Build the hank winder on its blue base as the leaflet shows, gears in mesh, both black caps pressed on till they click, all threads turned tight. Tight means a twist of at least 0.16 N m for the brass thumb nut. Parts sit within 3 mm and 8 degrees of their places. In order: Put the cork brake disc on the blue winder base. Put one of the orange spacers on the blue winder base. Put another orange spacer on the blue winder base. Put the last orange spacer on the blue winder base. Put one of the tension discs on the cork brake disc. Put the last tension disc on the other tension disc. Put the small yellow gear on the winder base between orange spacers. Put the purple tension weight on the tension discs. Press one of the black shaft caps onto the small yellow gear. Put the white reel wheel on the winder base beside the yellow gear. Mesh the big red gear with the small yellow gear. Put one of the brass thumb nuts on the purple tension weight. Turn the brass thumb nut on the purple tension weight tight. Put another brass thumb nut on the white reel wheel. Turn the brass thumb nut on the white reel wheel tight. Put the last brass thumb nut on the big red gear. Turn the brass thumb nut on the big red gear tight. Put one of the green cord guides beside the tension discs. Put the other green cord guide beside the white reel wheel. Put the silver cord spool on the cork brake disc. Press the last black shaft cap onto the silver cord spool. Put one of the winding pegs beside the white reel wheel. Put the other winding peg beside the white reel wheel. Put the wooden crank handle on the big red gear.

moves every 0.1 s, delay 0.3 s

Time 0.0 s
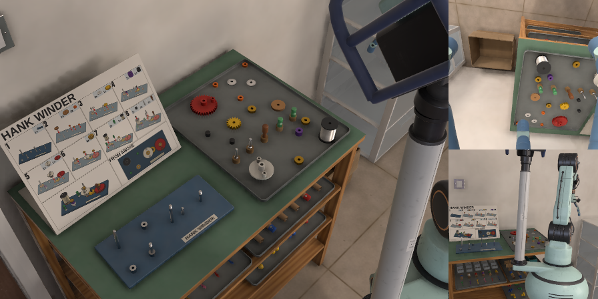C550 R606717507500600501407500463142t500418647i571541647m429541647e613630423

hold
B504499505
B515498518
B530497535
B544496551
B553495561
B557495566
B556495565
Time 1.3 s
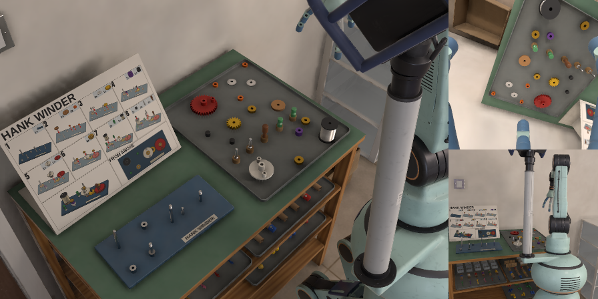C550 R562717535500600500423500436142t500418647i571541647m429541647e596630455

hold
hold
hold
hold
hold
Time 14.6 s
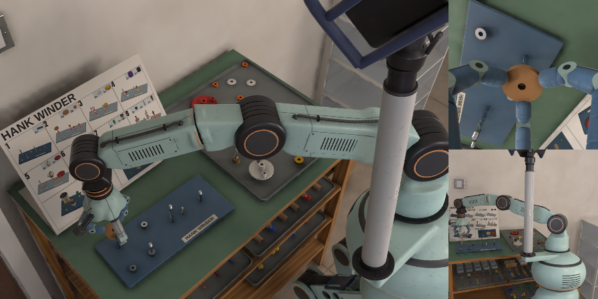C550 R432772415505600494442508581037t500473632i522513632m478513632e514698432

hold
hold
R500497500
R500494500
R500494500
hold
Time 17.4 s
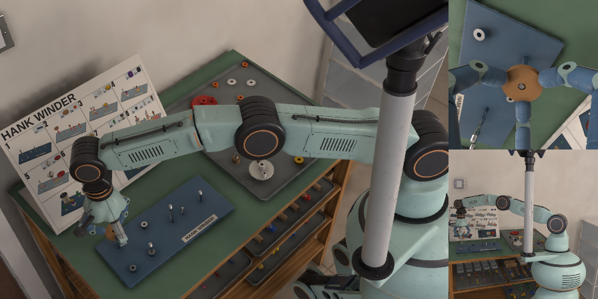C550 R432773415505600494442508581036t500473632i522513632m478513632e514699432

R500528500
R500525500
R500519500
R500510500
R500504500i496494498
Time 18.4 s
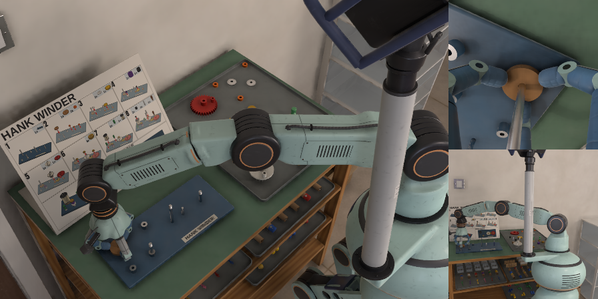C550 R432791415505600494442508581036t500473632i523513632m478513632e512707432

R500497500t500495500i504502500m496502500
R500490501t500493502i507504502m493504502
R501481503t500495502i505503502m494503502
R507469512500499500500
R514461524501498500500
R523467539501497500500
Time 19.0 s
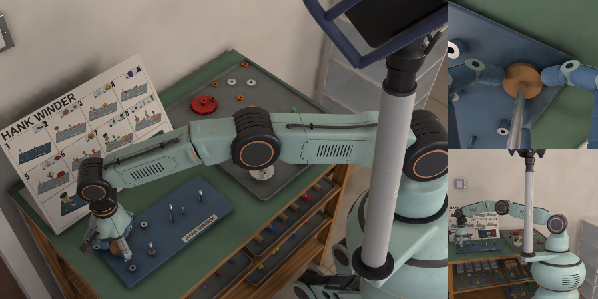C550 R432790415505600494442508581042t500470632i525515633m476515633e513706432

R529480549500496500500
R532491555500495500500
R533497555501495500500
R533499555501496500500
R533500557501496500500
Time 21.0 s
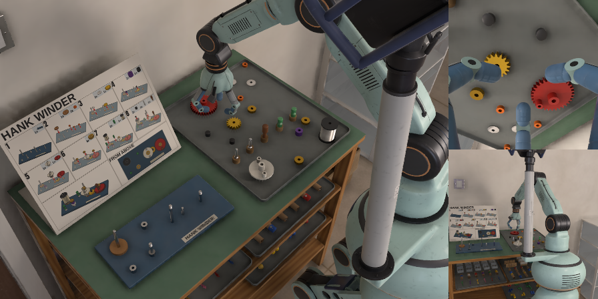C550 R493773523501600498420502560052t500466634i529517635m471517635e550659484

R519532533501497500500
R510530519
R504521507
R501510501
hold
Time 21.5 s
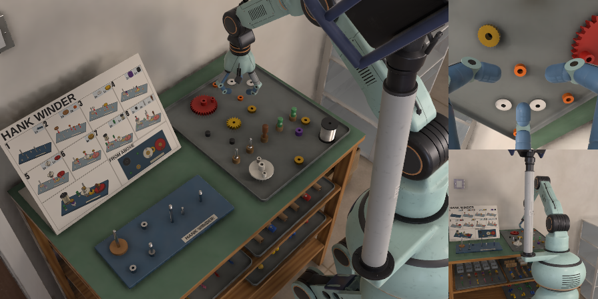C550 R507780548500600499416501554052t500466634i529517635m471517635e554667498

hold
hold
R500506498t500512498i490494498m510494498
R501511497t500506498i494496498m506496498
R501513498i498498498m503498498
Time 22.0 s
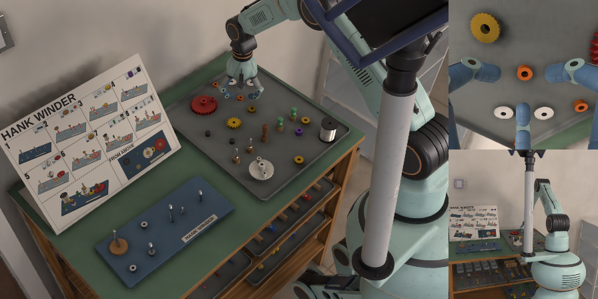C550 R509788551500600500415500553052t500466634i529517635m471517635e553670500

R500512499t500505499i496498498m504498498
R500508499t500512495i488493493m512493493
R500503500t500504500i496498500m504498500
Rt500503499i495497498m505497498
Rt500507497i491495495m509495495
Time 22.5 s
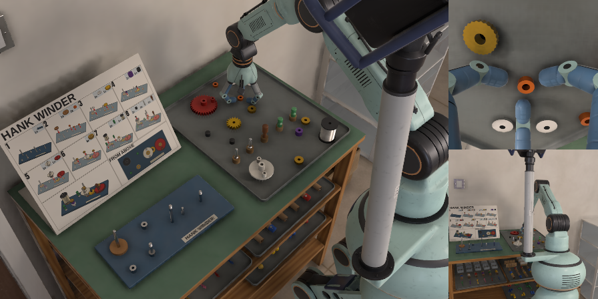C550 R509793550500600500415500553034t500476632i522513632m478513632e552672501

Rt500498501i500500501m500500501
Rt500500503i500500504m500500504
Rt500497503i503502504m497502504
Rt500502500i498499500m502499500
Rt500505498i494497497m506497497
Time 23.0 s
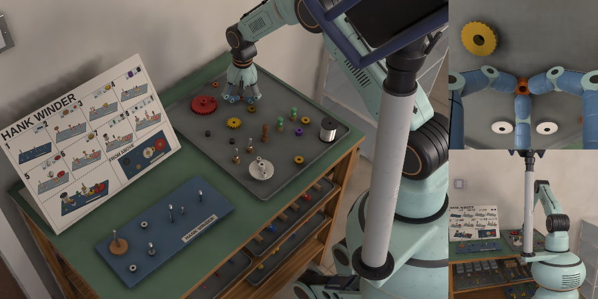C550 R509794550500600500415500553017t500482630i514508629m487508629e552673501

Rt500505501i496498501m504498501
Rt500499501i501501502m498501502
Rt500500499i499500499m501499499
Rt500503497i496498496m504497496
Rt500505497i494496495m506496495
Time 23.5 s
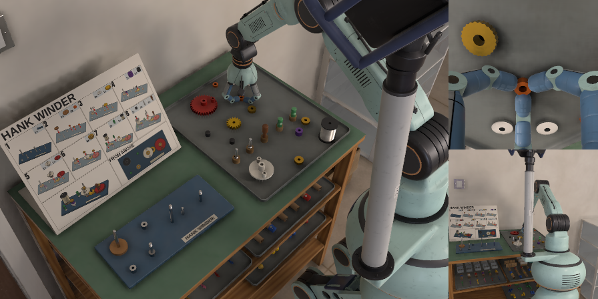C550 R509794550500600500415500553014t500484633i513507632m487507632e552673501

R500498500i495497497m505497497
R500491499t500504498i495497497m506497497
R499482497
R495469487
R490458475
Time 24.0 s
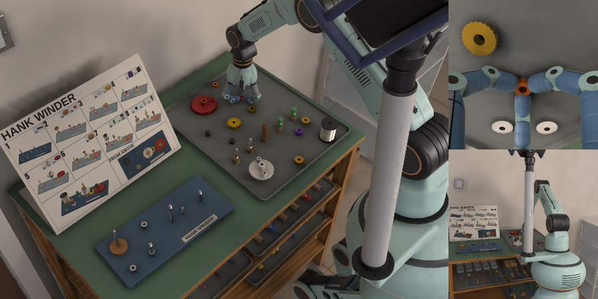C550 R509793550500600500415500553013t500485631i512507631m487507631e552673501

R483455459
R480462448
R477475444
R476488442
R477497442
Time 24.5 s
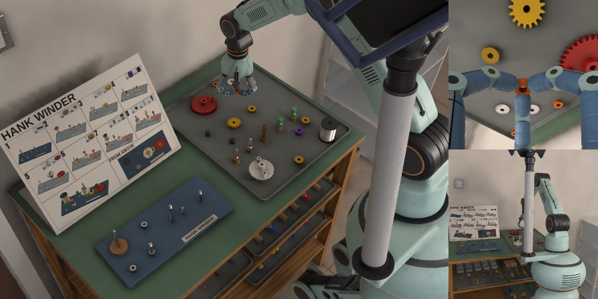C550 R505776540500600501415499553013t500485632i512507631m488507631e555660491

R477500441
R477500441
R476500441499501500500
R476500441
R477501442
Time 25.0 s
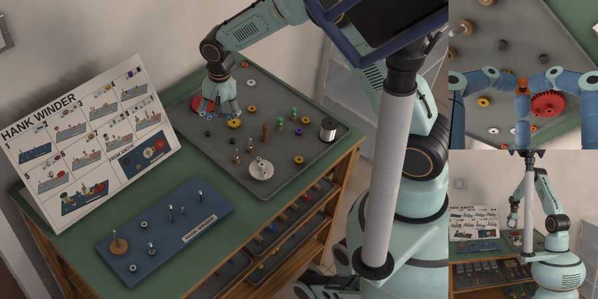C550 R492769505500600501415500553013t500485632i512507631m488507631e552651476

R477501442
R476500441
R476500441
R476500441
R476500442
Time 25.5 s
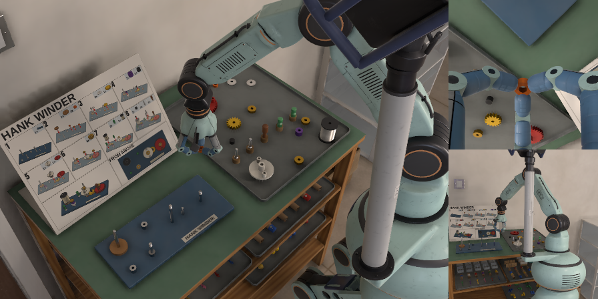C550 R480769473500600500416500554013t500485632i512507631m488507631e546651463

R478500444
R482501453
R486501466t500504498i495497498m506498497
R492504481
R497507492
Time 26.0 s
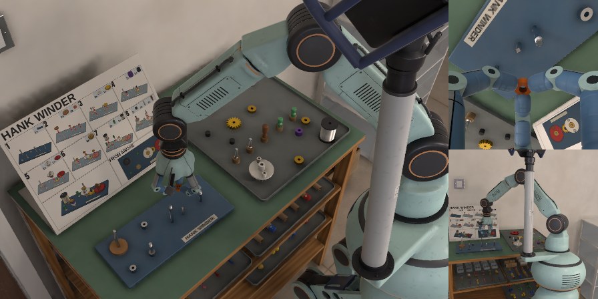C550 R468769444500600500416500554013t500485632i512507631m488507631e538655449

hold
hold
Ri494497496
hold
R499501500
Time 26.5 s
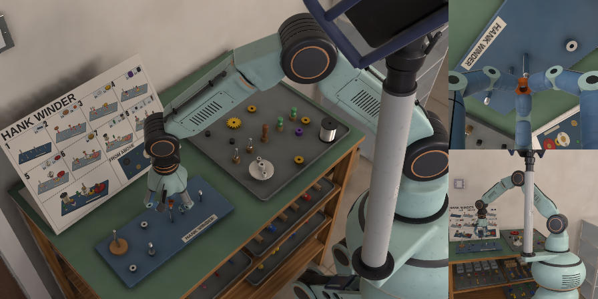C550 R465771434500600500416500554013t500485632i513507632m488507631e535658444

R498502500
R498503500
R498503500
R498503500
R499504501
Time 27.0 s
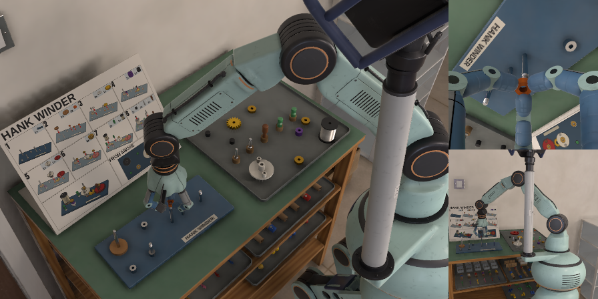C550 R464771434500600500416500554013t500485632i513507632m488507631e535658444

R500504501
R500504500
R500504500
R500504500
R500503500i493498497m505497497
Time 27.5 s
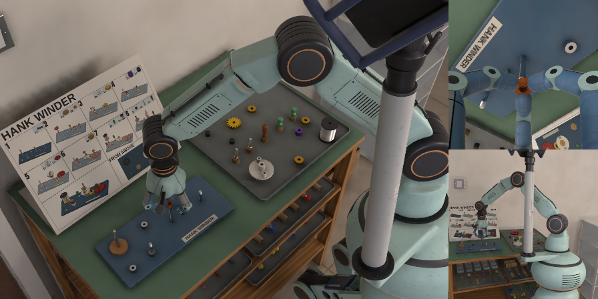C550 R464773434500600500416500554013t500485632i513507632m488507631e534660445

R500502500
hold
hold
hold
R500505500
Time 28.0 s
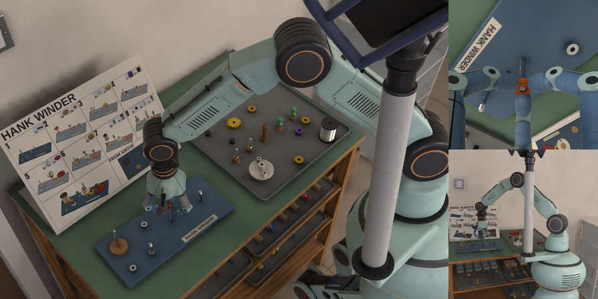C550 R464775434500600500416500554013t500485632i512507632m488507632e533660444

R500511500
R500518500
R500524500
R500526500
R500525500
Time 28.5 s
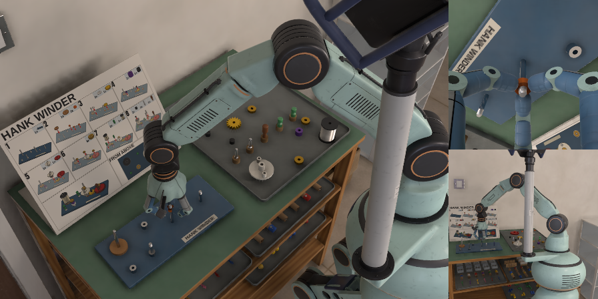C550 R464778434500600500416500554013t500485632i512508632m488507632e532661444

R500521500
R500514500
R500507500
Ri494497495
hold
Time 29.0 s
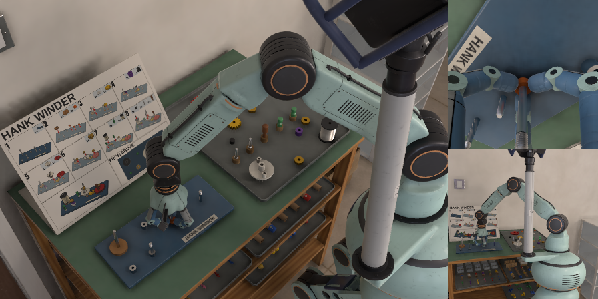C550 R464791434500600500416501554013t500485632i512508632m488507632e527668444

hold
R500500500t500502499i497498498m503499498
R500499500t500500501i500500501m501500500
R499498500t500498500i502501501m498501500
R499497500t500496500i503502500m496502500
R500490500t500494500i506503500m494503500
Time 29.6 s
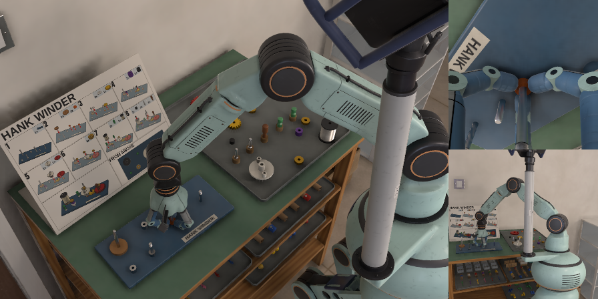C550 R464792434500600500416500554013t500485632i512508631m487507632e526669444

R500481500t500494500m495503500
R501468503500499500500t500497500
R502459508500497500500
R505460522500491500500
R508468537500485500500
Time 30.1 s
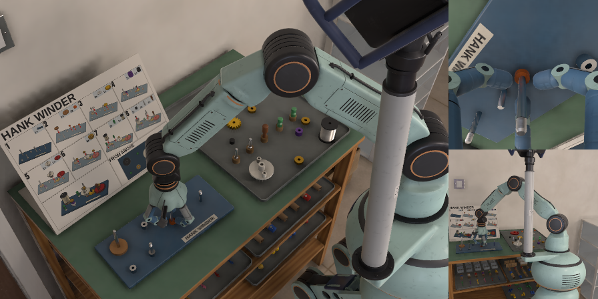C550 R464785434500600500416500554027t500478632i518511632m482510632e528667444

R511481551500479499500
R513492559500475499500
R514499562500474499500
R514500563500474500500
R514500564501473500500
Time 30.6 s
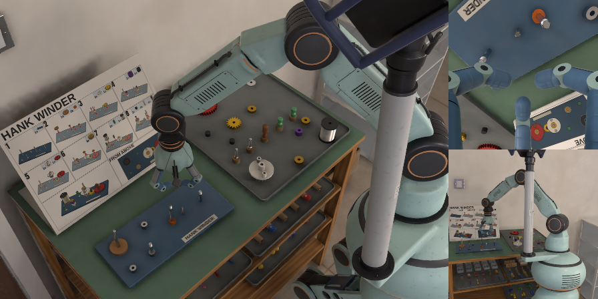C550 R467769453500600499405500530028t500478632i519511632m481511632e538656452

R514500563501473500500
R514500563500473500500
R514500563500473500500
R514500564501473500500
R514501564501473500500
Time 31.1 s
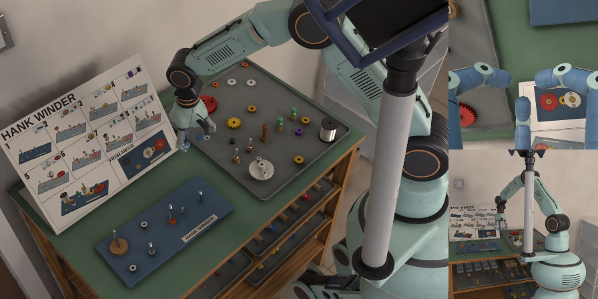C550 R475769487500600499402500481028t500478632i519511632m481511632e543655466

R514500563501474500500
R514500563501473500500
R514501562501473500500
R514504563500473500500
R514513564500473500500
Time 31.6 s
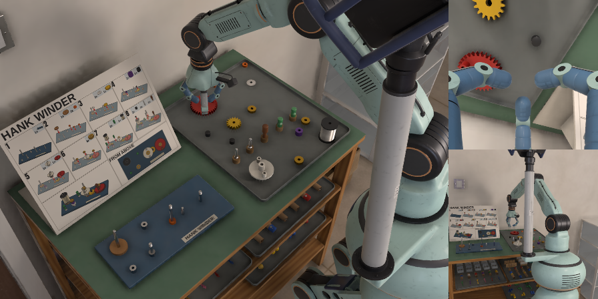C550 R482769522500600499423499436028t500478632i519511632m481511632e545661481

R513524560501475500500
R511534550501479500500
R508539538501484501500
R504533522501491501500
R501522508501496500500
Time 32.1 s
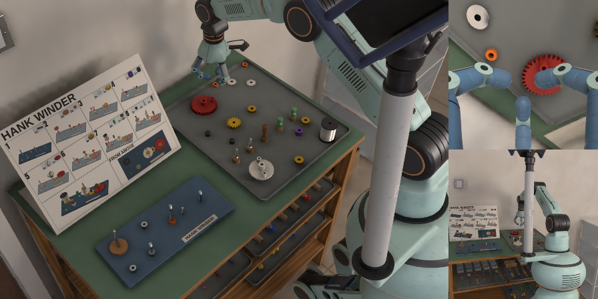C550 R489776556500600499462499408028t500478632i519511632m481511632e546676498

R500511501
hold
hold
hold
R498505500
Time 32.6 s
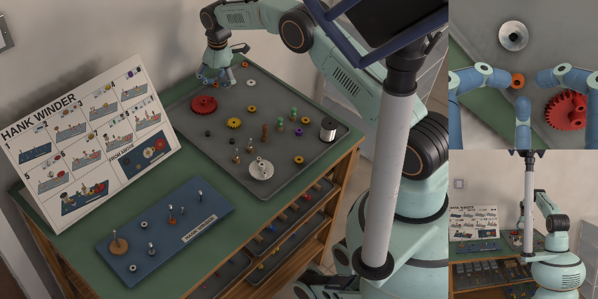C550 R491788564500600500474500404028t500478632i519511632m481511632e545691506

R498510500
R499512500
R499510501
R499507500
R500503500
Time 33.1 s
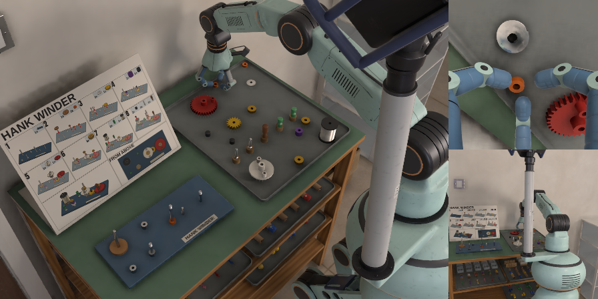C550 R490791564500600500473500404028t500478632i519511632m481511632e544692506

hold
hold
Rt500505500i496497500m504498500
hold
Rt500505500i496498500
Rt500504500i496498500m504498500
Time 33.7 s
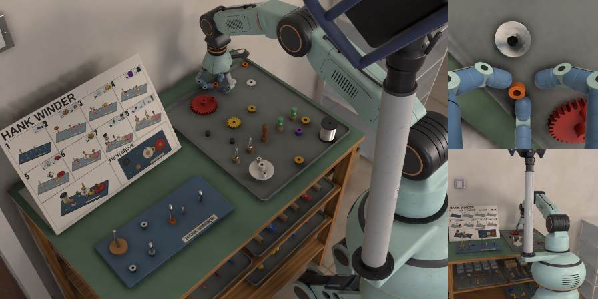C550 R490794564500600500473500404028t500478632i519511632m481511632e544694507

Rt500498500i496498500m500500501
Ri496498500m499500500
Rt500498500i496497500
Ri496497500
Ri496497500
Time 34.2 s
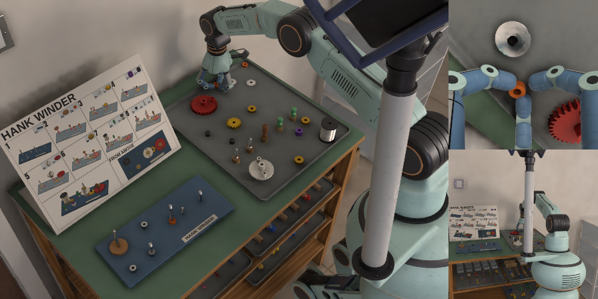C550 R490793564500600500473500404018t500482633i513507633m484509633e544694507

Ri495498500
Ri495498500
Rt500502500i499500499m502499500
Rt500504498i497498497m505497498
Rt500506497i495497495m508496496
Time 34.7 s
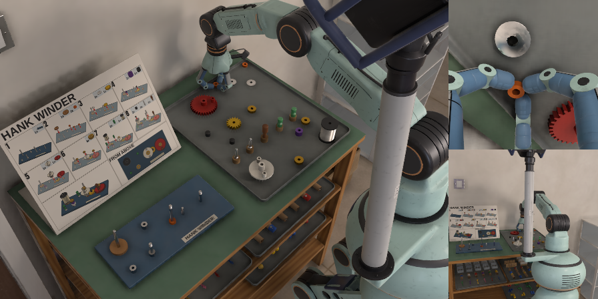C550 R490794564500600500473500404015t500481633i507504633m483509632e544694507

Rt500506497i494497495
R502500498i495497497m507495496
R504499495t500505498i497498499m505495497
R505500495t500503498i499499500m502496498
R504500496
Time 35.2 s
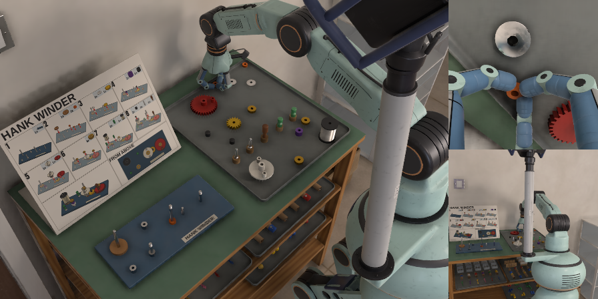C550 R490793564500600500473500404010t500483632i503502630m486510632e544694507

Rt500504498m502496498
hold
hold
Rt500502499m501498499
Rt500500499i499500500m501500500
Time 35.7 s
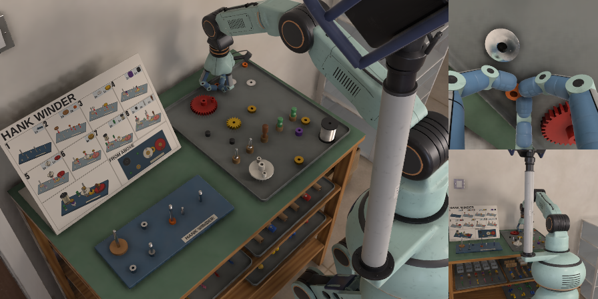C550 R492793562500600500473500404008t500483632i503502631m487509632e545690506

Rt500498500i502501500m498501500
Rt500495500i504502500m496502500
Rt500492500i514508501m493503500
Rt500494500i514508501
Rt500499500i511506501m498500500
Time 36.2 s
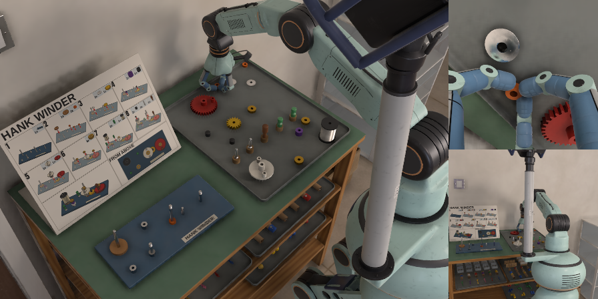C550 R492793562500600500473500404011t500482632i503502631m485510632e545691506

Rt500502500i506503501
R499500501m501499500
R497500503
R495500505
R495500505
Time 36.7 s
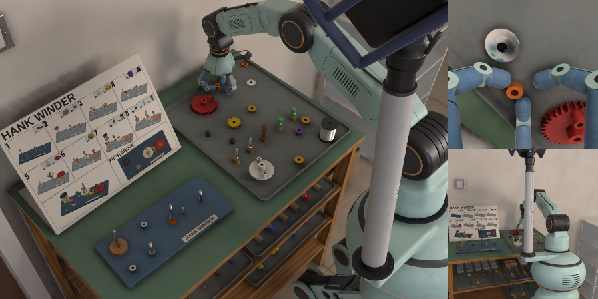C550 R492793562500600500473500404028t500477632i517510632m480511632e545691506

R497501503
R499501501
hold
hold
R500500501
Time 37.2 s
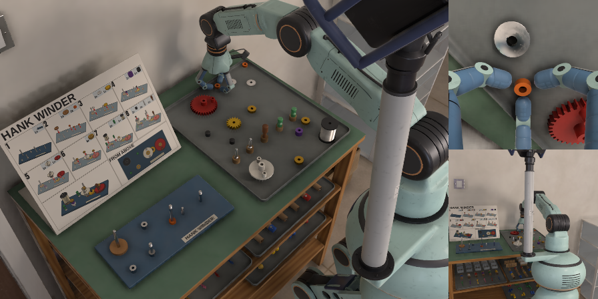C550 R490794564500600500473500404028t500478632i519511632m481511632e544694507

hold
R500500502
hold
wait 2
Rt500504500i496498500m504498500
hold
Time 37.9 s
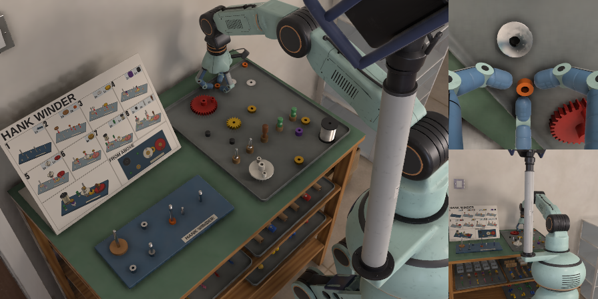C550 R490794564500600500473500404027t500479632i519511632m481511632e544695507

Rt500504500i496498500m504498500
Rt500503500i496498500m504498500
Rt500503500i496498500m504498500
Rt500503500i496498500m504497500
Rt500504500i501500500m499500500
Rt500500499i498499498m502499498
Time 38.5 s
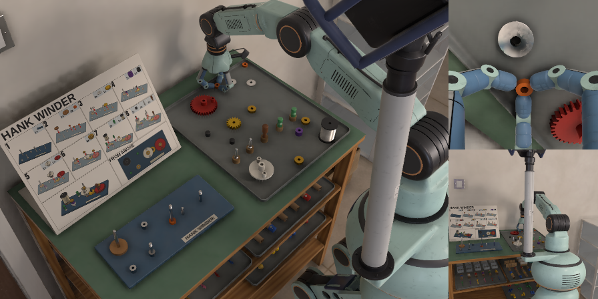C550 R490794564500600500473500404017t500484632i514508632m486509632e544695507

Rt500502498i495497496m505497496
Rt500503497i492495495m508495495
R499495500i493496496m507496496
R499487499
R499476492
R497466480
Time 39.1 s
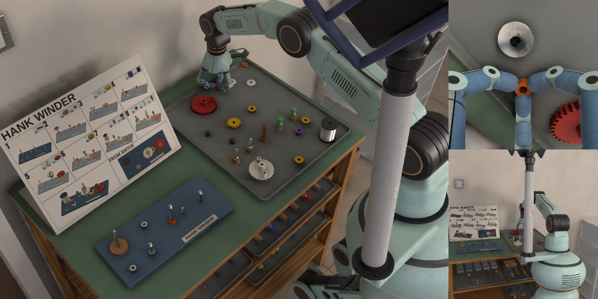C550 R490794564500600500473500404013t500485632i512507632m487507632e544695507

R494466465500501500500
R491478450500502500500
R490489441500502500500
R489496438500502500500
R489499437499503499500
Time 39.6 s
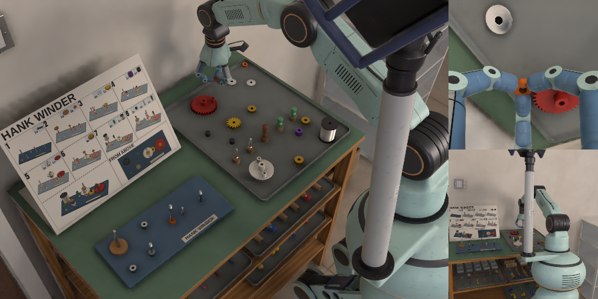C550 R489781556500600500473500404013t500485632i512506632m487507632e545681501

R489500436499503499500
R489500437499502500500
R489500438499502500500
R489500438499502500500
R490500438499502500500
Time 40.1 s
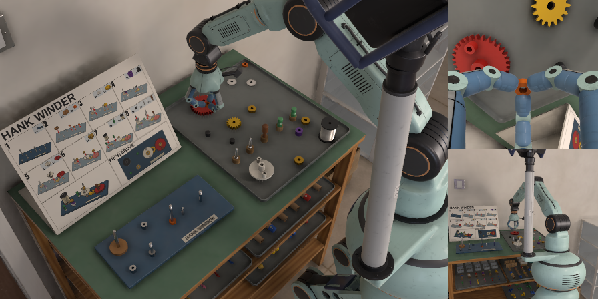C550 R483778523500600501468501405013t500485632i512506632m487507632e544665485

R489500438500502500500
R489500438500502500500
R489500438499502500500
R489500438499503500500
R489500437
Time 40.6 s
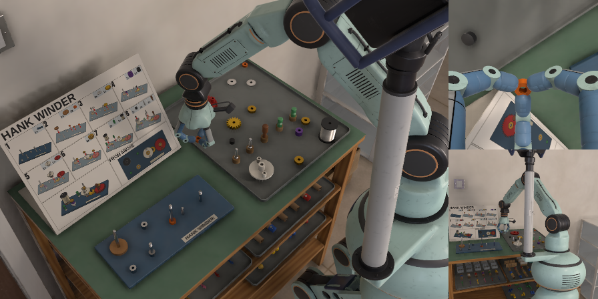C550 R478778489500600501464501407013t500485632i512506632m487507632e541658469

R490500439499502500500
R491501445499502500500
R492504455499502500500
R494508471
R497512486
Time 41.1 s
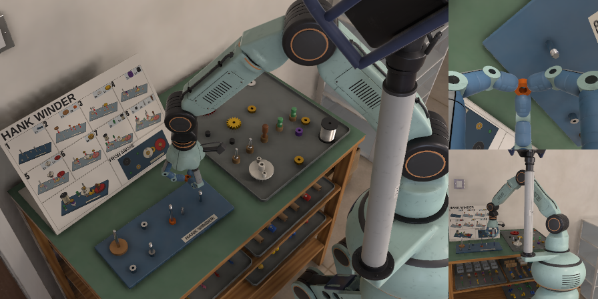C550 R473778455500600501460500408013t500485632i512506632m487507632e537657454

R499511496i493498497m506498497
R500506499
hold
hold
hold
